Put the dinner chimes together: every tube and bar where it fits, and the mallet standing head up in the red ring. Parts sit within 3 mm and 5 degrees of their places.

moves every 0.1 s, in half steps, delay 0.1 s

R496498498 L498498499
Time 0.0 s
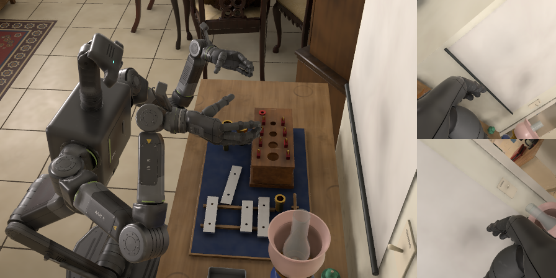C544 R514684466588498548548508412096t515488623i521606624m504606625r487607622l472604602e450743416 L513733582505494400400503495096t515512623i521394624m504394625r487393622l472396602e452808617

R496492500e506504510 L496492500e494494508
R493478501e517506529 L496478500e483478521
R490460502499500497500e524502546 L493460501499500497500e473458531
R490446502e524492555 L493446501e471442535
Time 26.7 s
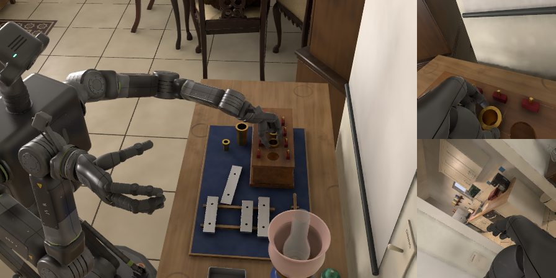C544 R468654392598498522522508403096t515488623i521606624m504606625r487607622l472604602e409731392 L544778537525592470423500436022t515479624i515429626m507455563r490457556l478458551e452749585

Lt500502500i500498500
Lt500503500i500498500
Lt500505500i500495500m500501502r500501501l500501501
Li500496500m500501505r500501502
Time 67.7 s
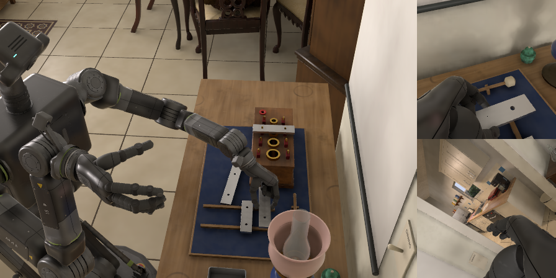C544 R468654392598498522522508403096t515488623i521606624m504606625r487607622l472604602e410730393 L532791479497588453400500507019t515477624i515431625m506455563r490458556l478458551e456763561

L498446517500458500500
L500448522500458500500
L503452530501456498500
L503456535501456498500
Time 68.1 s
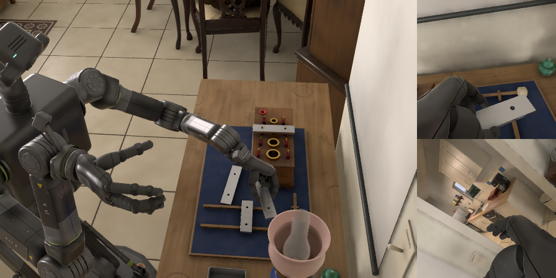C544 R468654392598498522522508403096t515488623i521606624m504606625r487607622l472604602e409730392 L533782482508588454402500482019t515477624i515431625m506455563r490457556l478458551e456764559

L504460542500458500500
L504462549500458500500
L507464557500458500500e509490500
L508468564502456501500e510488503
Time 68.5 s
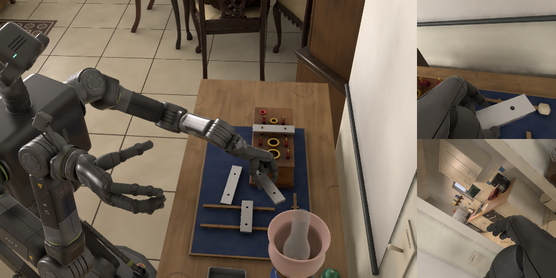C544 R468654392598498522522508403096t515488623i521606624m504606625r487607622l472604602e409730393 L534775490521588458410500455019t515477624i515431625m506455563r490457556l478458551e457764557

L511470572502456501500
L512476575502456501500
L512478575500458500500
L511480572500458500500
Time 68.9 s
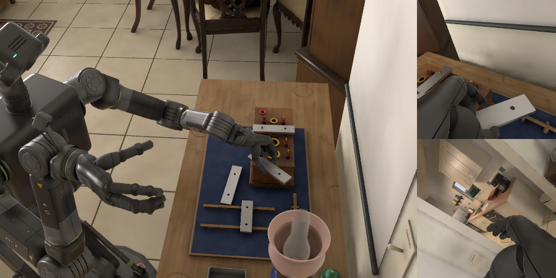C544 R468654392598498522522508403096t515488623i521606624m504606625r487607622l472604602e410730393 L537769503532588466427500432019t515477624i515431625m506455563r490457556l478458551e458762558

L512480571500458500500
L512482573500458500500
L513482581501458498500e509484509
L514480588503458499500e509482513
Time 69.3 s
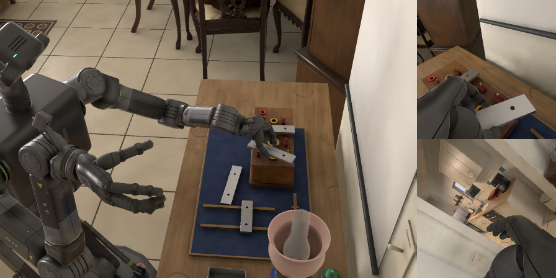C544 R468654392598498522522508403096t515488623i521606624m504606625r487607622l472604602e410730392 L540767517540588475448500415019t515477624i515431625m506455563r490457556l478458551e459761559

L513484581502458501500e511482505
L512492566500458500500e513488493
L508504547500462500500
L504516529501468498500
